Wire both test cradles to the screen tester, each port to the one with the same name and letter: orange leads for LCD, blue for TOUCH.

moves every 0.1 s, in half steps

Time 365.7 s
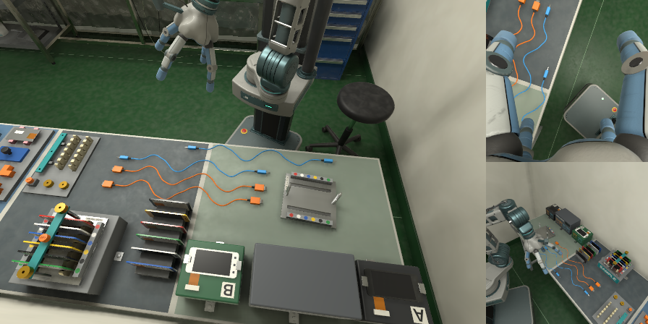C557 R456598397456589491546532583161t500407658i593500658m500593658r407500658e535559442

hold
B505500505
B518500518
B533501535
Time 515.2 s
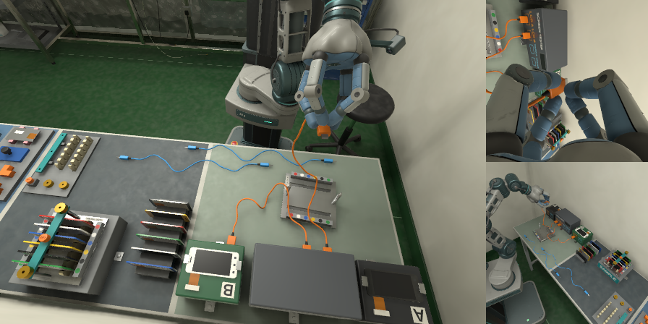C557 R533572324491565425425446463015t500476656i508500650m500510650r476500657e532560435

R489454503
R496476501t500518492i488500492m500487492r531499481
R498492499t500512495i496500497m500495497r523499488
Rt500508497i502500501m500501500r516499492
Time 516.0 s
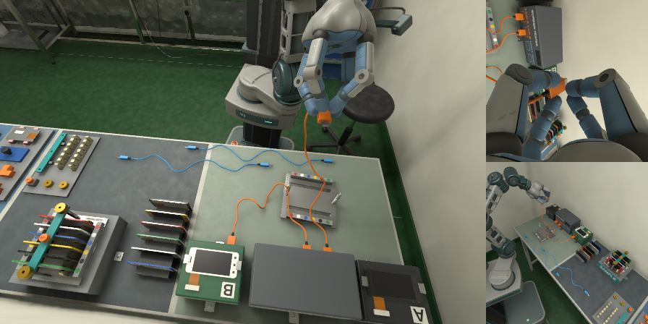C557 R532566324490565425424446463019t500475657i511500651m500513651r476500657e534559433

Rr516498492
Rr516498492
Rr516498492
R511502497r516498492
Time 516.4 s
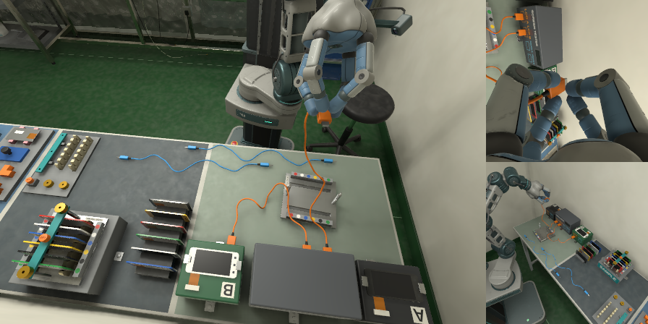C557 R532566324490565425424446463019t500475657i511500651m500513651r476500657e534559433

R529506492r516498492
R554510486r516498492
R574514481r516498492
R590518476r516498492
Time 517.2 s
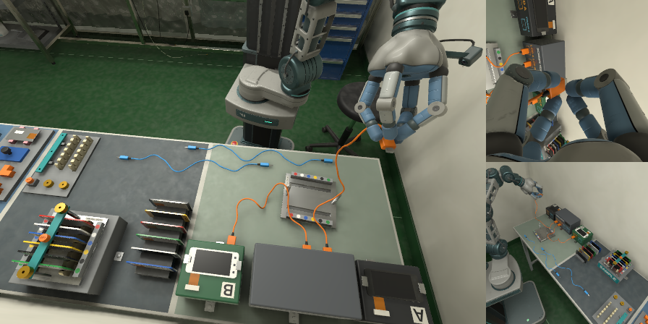C557 R564576315489565425424446464019t500475657i510500651m500512651r476500657e550557423

R581566471t500515493i492500495m500491495r524498487
R573578471t500517492i489500493m500488493r527498485
R566586473499500498500t500519491i487500492m500486491r530498482
R560590473t500521490i485500490m500484489r533498480
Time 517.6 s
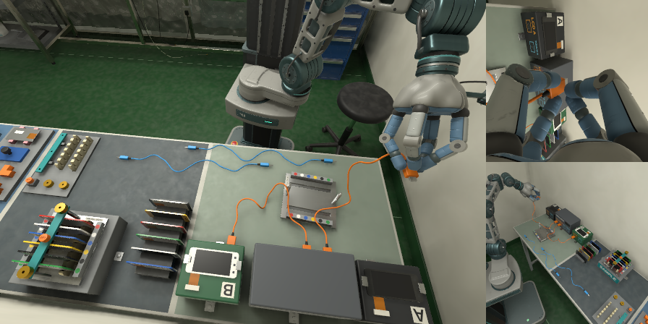C557 R580592309489565425424446464017t500475656i508500650m500511651r476500657e556559418

R556592472i485500490m500483489r533498480
R551594473t500521489m500484489r533498479e534516474
R547598474r533497479
R536602475501500498500r533497479
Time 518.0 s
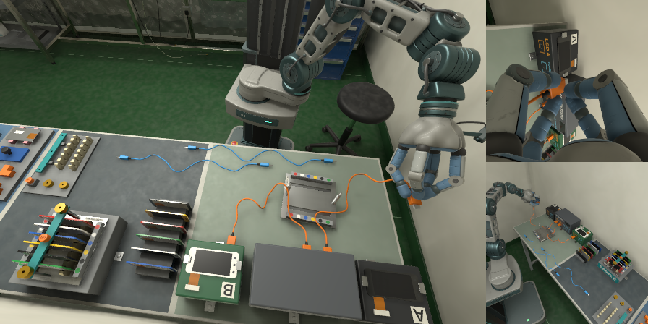C557 R591612303490565425423446465016t500476656i508500650m500510650r477500656e564562412

R524604474r533497479
R510606472r533497479
R499606473499498498500r533497480
R490592468r533497480
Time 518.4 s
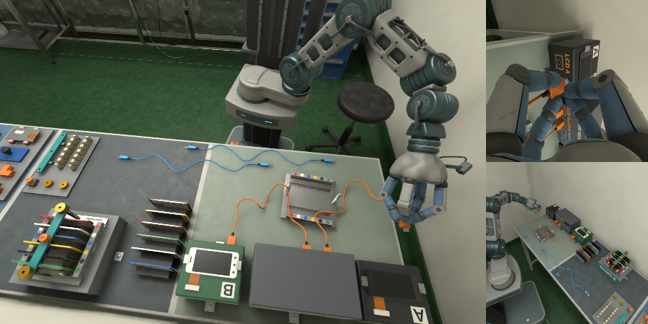C557 R595635298490565424423447465016t500476656i508500650m500510650r477500656e569567403

R487572465r533497479
R490548470r533497479
R494528476r533497479
R496514486t501520490i486500491m500485490r532497480
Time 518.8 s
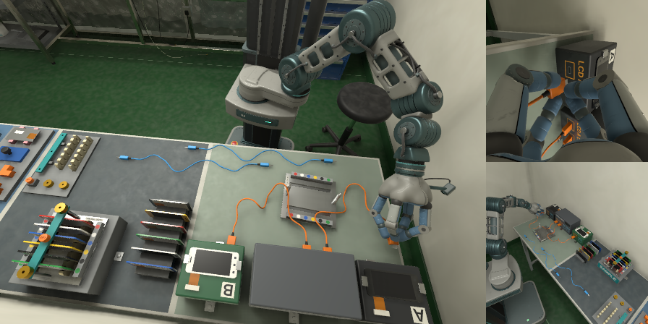C557 R593646291491565424423447465016t500476656i508500650m500510650r477500656e571572395

Rt501515494i494500496m500492495r525497487
R498500499t501509497i501500501m500500501r516496493
Rt501508497i502500501m500501500r515496493
Rt501509496r515496493
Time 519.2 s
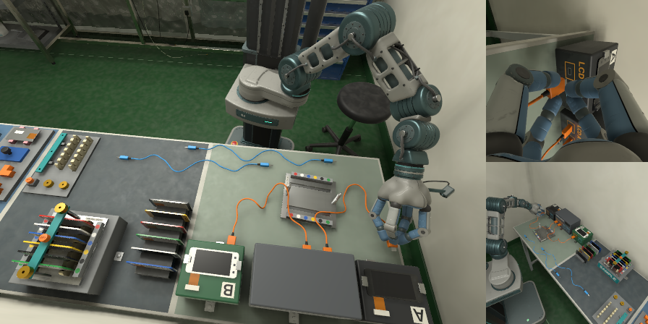C557 R593647290491565424423448464019t500474657i510500651m500512652r476500657e571572395

Rt501510496m500499499r516496493
R501502498t501510496r516496493
R499512489501502498500t501510496r516496493
R497520482t501510496r516496493
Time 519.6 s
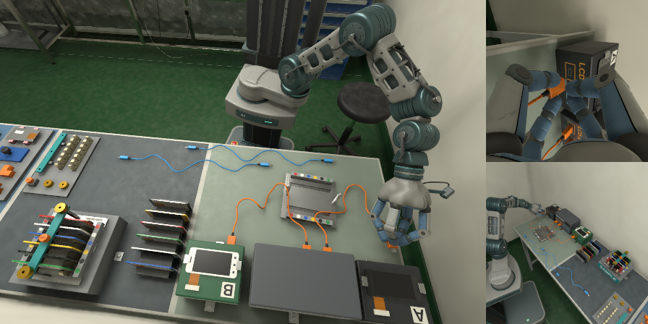C557 R593648290491565424422448465020t500475657i510500651m500513652r476500657e571573394

R496520478499500498500t501510496r516496493
R498516479499500498500t501510496r516496493
R497512482t501510496r516496493
R498508485501500498500t501510496r516496493
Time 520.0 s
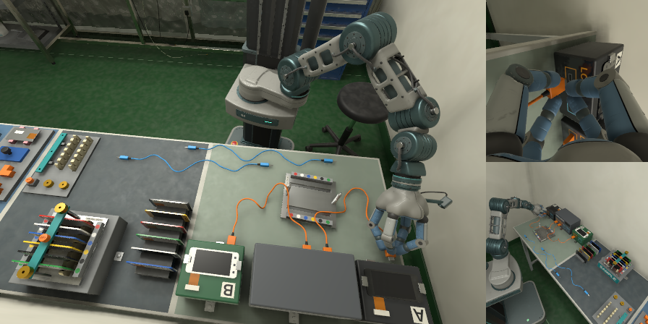C557 R592652285491565424421449465020t500475657i510500651m500513652r476500657e571575389

R498502485t501510496r515496493
R498500487t501510496r515496493
R497500489t501510496r515496493
R499500489t501510496r515496493
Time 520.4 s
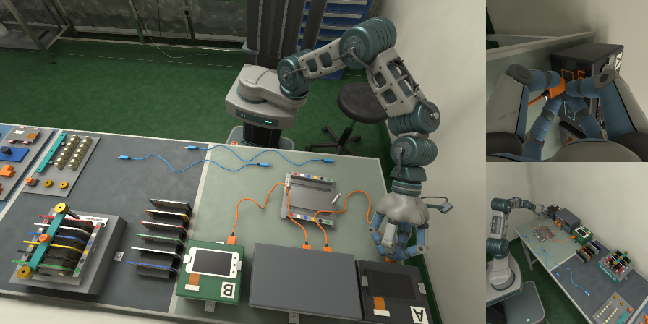C557 R592652282492565424421449465020t500475657i510500651m500513652r476500657e571577387

R499500489t501510496r515496493
R498500491r515496493
R498498493t501512495i497500498m500496498r518496491
Rt501514494i494500496m500492496r522495489
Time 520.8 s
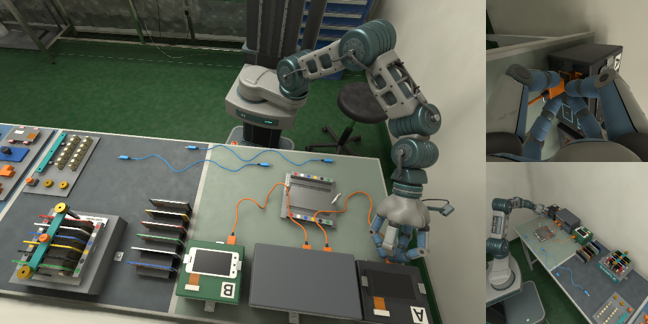C557 R592652281492565425421450465019t500475657i510500651m500513652r476500657e571577386

Rt501517492i490500494m500489493r525495486
Rt501519491i488500493m500487492r528495484
Rt501521489i486500490m500484489r531496481
Rt501522488i485500490m500483489r533496480
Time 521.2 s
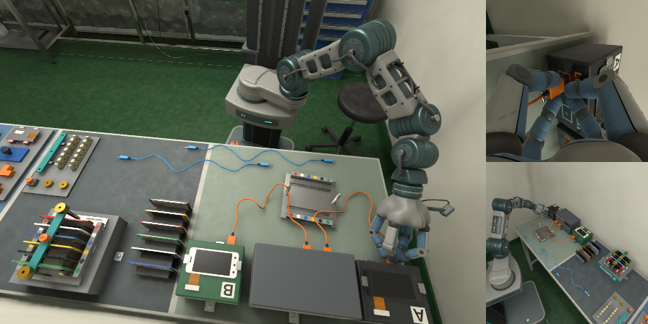C557 R592652281492565425421450465017t500475656i508500650m500511651r477500656e571577386

Rt501528483i477500482m500475481r541496471
Rt501536475i468500469m500466468r550497456
R499500496499500502500t501537475i467500469m500465467r551497455
R500500494499500504500t501536475i468500469r551497454
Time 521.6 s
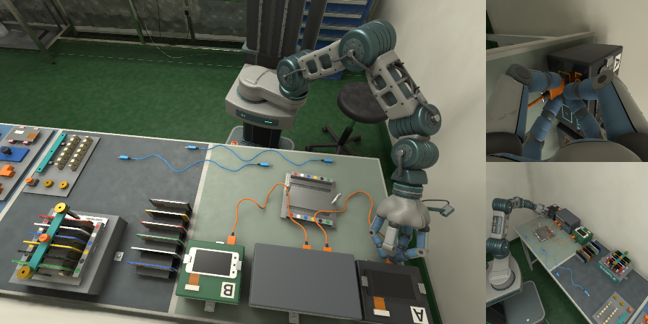C557 R592652281491565425421449465014t500476655i506500648m500510650r477500656e571578386

R500500492500500506500t501536476r551497455
R501500488500500508500t501535476r551497455
R500500485500500506500t501535476r551497455
R499502483t501535476r551497454
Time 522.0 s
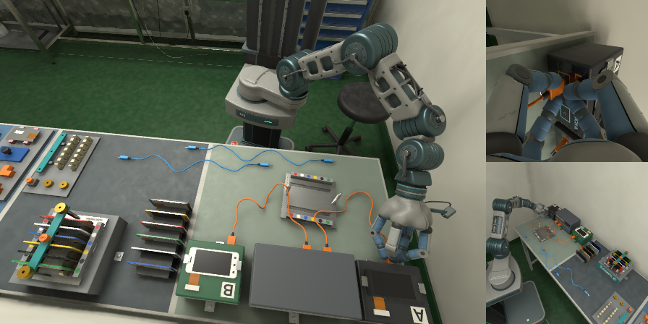C557 R592652280488566425424446464014t500477655i506500648m500510650r477500656e572579385

R498502479496500499500t501535476r551497454
R498502479t501535476r551497454
R499500483
hold
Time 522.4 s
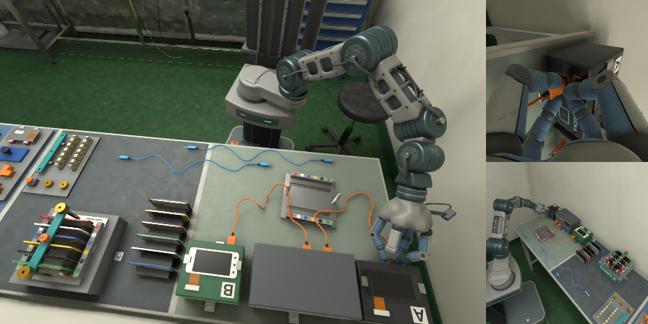C557 R592653279488566425424446464014t500477655i506500648m500510650r477500656e572580384

hold
R497500481
R498500479
R498500477
R498500479496500499500
R499498487
R499498498
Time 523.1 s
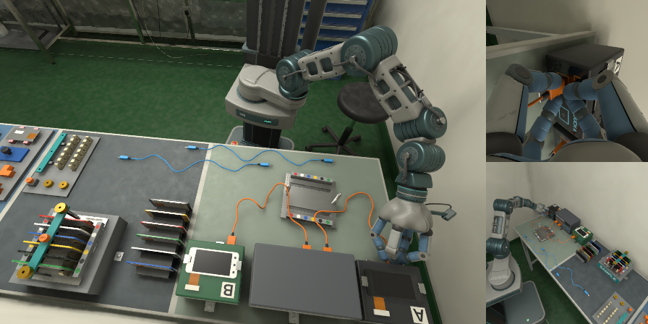C557 R592653279488566426424446464014t500477655i506500648m500510650r477500656e572580384

R499498502
R501498504
R500498500
R499498496
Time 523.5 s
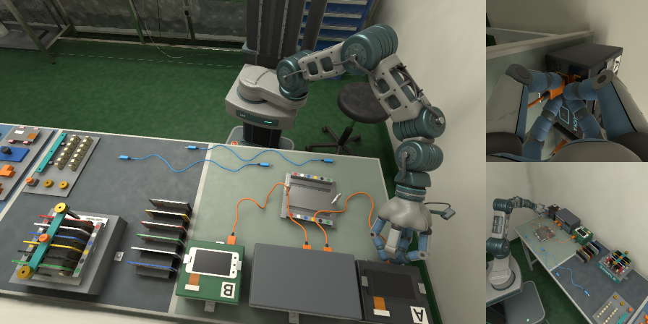C557 R592653279488565425424445465014t500477655i506500648m500510650r477500656e572579385

R497498495t500534478i471500473m500467470r550500458
hold
Rt500535476i469500470m500465467r551500454
hold
R500500500500500500500
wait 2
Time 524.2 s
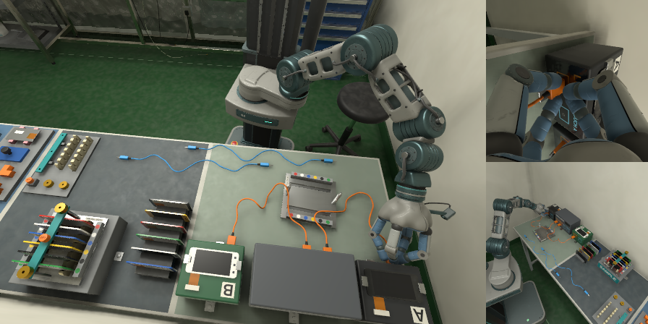C557 R592653279488565425424445465014t500477655i506500648m500510650r477500656e572579385

hold
Rt500531480i473500475m500469473r547500463
Rt500514493i487500491m500486490r523500488
R501498498t500499500i501500500m500501500r499500500
Rt500497500i503500500m500504500r497500500
Rt500496500i505500500m500505500r496500500
Rr498500499
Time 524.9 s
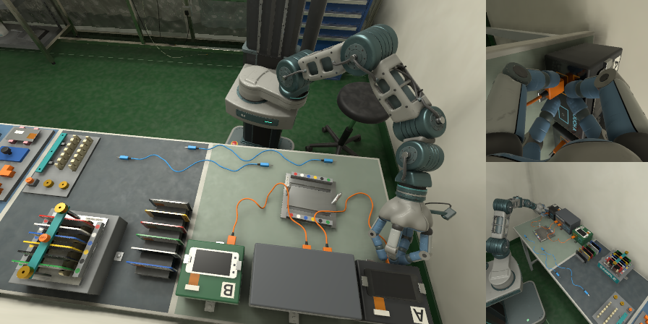C557 R592652279488565425424445465021t500473655i510500649m500513650r472500657e572579385

Rm500504501
hold
Rt500502500m500504502
R499500502
R500498508
R500490515500498500500i499500500
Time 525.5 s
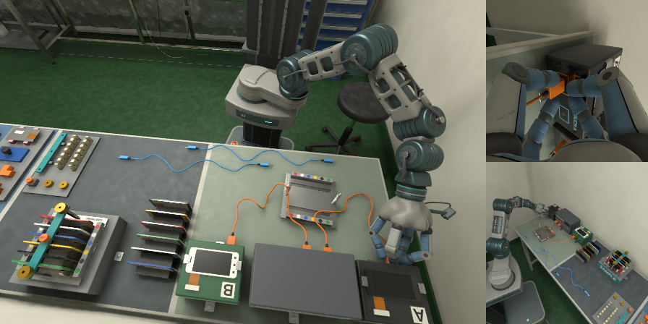C557 R592652280488565425424445465024t500473656i512500649m500516651r471500656e572579385

R502480521500494500500m500500501
R495458524500486500500m500498500
R485440523502478501500t500498501i510500504m500506503r499500500
R462440531502470499500t500497501i515500506m500511504r498500501
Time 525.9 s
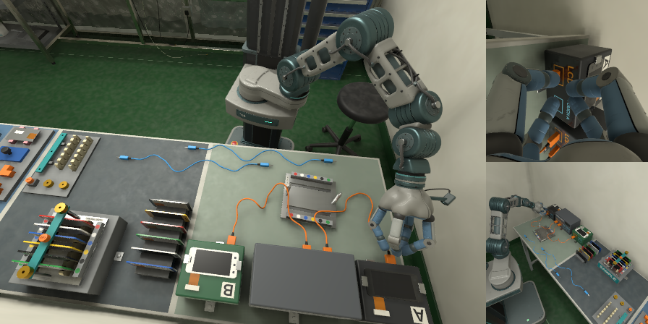C557 R591644284496565424428445457025t500473656i512500650m500517652r471500656e566571391

R442456544502466499500t500496502i516500507m500513505
R427472552502464499500t500497501i512500505m500510504r498500501
R422486555504462501500i508500503
R422494557504462501500m500503501
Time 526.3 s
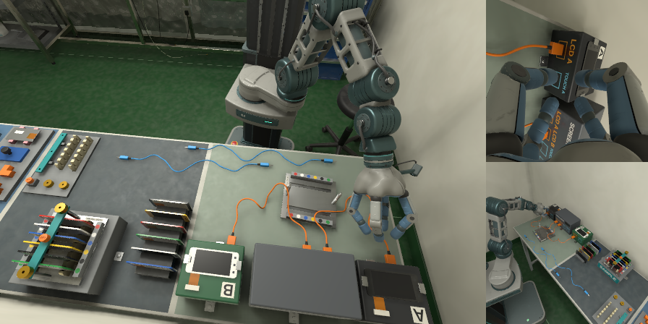C557 R578637295515566426441446440041t500469657i529500657m500529657r469500657e548560403

R422496557504462499500t500499500m500502501
R422496557504462499500
R420498556504462499500
R422500557502460501500
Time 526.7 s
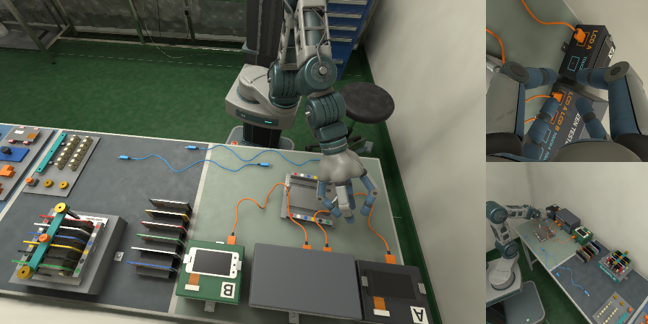C557 R562637307534567434460447425044t500468657i531500657m500531658r469500657e532557411

R422500555502460501500e446500506
R420500554504462501500
R422500555504462501500
R420502554504460501500
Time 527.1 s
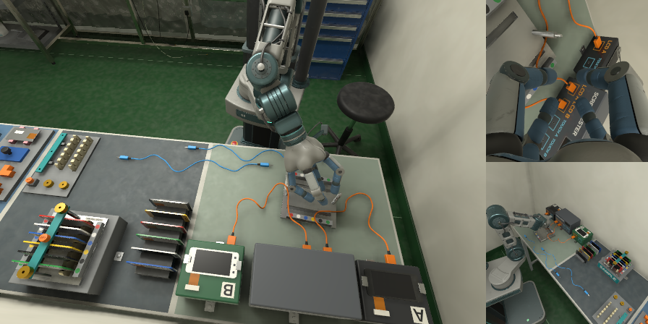C557 R546636319550568446482447417044t500468657i531500657m500531658r469500657e521557412

R420504554502460501500
R422510555502460501500
R422514555504462501500
R423520553504462501500
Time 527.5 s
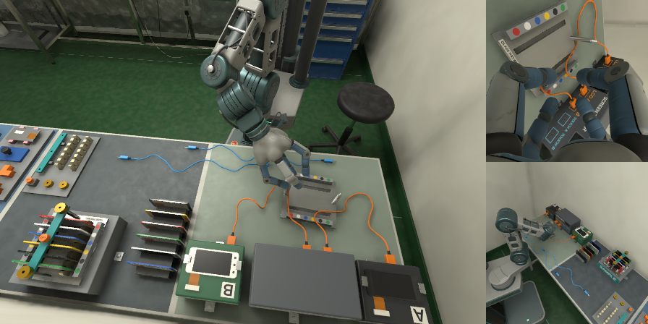C557 R530638331562569462506448415044t500468657i531500657m500531658r469500657e507557407

R425526553504460501500
R430538551502460501500
R434548548502462501500
R447550541502468501500
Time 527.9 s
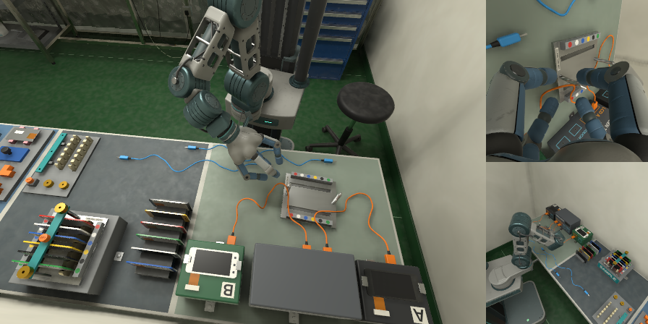C557 R515646342569570481530449419044t500468657i531500657m500531658r469500657e490559399

R463548535501476502500
R482538526501484502500
R495528517501492502500
R500518508502496501500
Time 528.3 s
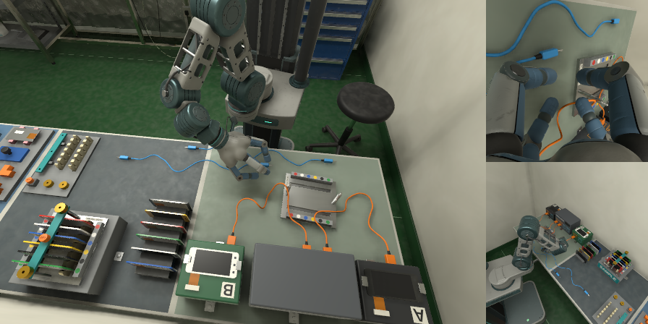C557 R510654348570570491540450424044t500468657i531500657m500531658r469500657e483560395

hold
hold
hold
R507502512499500502500
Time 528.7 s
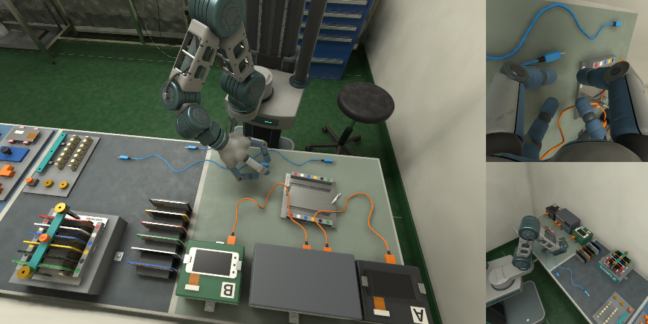C557 R510655348571570492541450424044t500468657i531500657m500531658r469500657e482561394

R513506527499498502500
R519510536499496502500
R519516536500496500500
R515518527500496500500e518498503
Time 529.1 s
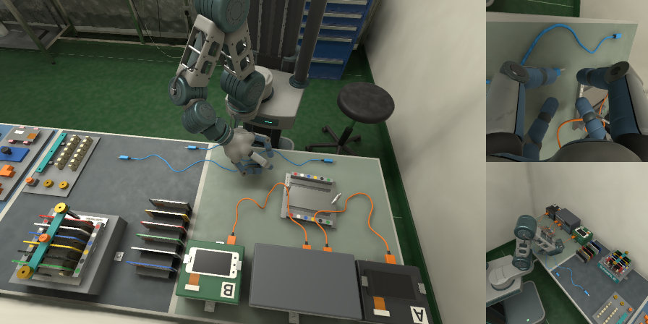C557 R514657355570571493543450425044t500468657i531500657m500531658r469500657e485559398

R510518517e521502493
R506514510
R501510504
hold
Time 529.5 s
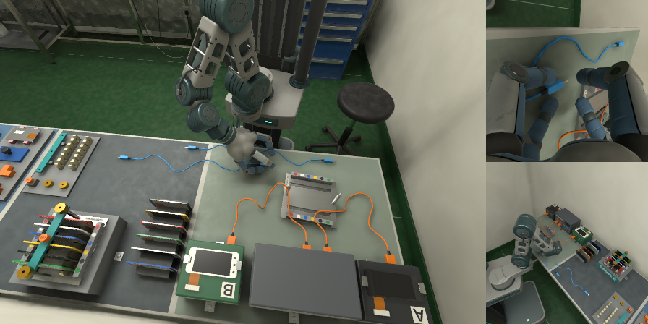C557 R515660358570571493544450425044t500469657i531500657m500531658r469500657e487560397

hold
hold
R500504500t500511500i489500500m500488499r511500500
R500506500
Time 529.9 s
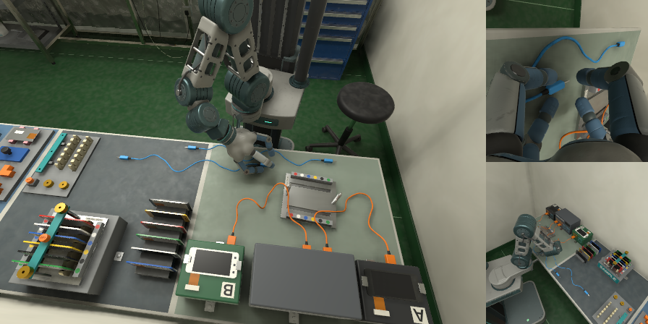C557 R515661358570571494544450425040t500471657i530500657m500530658r471500657e487560397

R500508500t500511500i488500500m500488500r512500500
R500508500t500506498i489500496m500489496r511500496
R500508500t500521488i468500480m500468480r532500480
Rt500532476i455500460m500455460r546500459e506502493
